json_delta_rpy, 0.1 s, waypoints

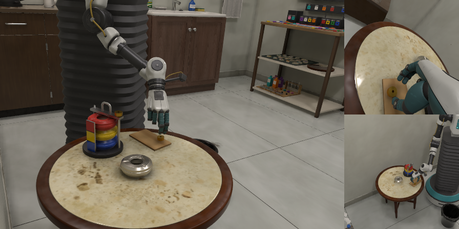R 362 -396 565, 0 0 -100, 39 -92 0, 38, tips 15 20 124, 24 73 125, 7 74 125, -9 40 66, -21 39 59. Base. Camera 582 -1371 1030, -17 91 -38, 98 21 6

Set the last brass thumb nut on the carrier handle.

{"arm": {"position": {"x": -0.1, "y": -0.2, "z": -0.1}, "rotation": {"roll": 0.1, "pitch": -0.1, "yaw": 0.0}, "thumb": {"thumb_x": 0.1, "thumb_y": -0.1, "thumb_z": 0.0}, "index": {"index_x": 0.1, "index_y": 0.6, "index_z": -0.1}, "middle": {"middle_x": 0.0, "middle_y": -0.2, "middle_z": -0.1}, "ring": {"ring_x": 0.0, "ring_y": 0.0, "ring_z": 0.1}, "little": {"little_x": 0.5, "little_y": -0.7, "little_z": -0.6}}, "base": {"forward": 0.1, "left": -0.5, "turn_left": 0.0}}
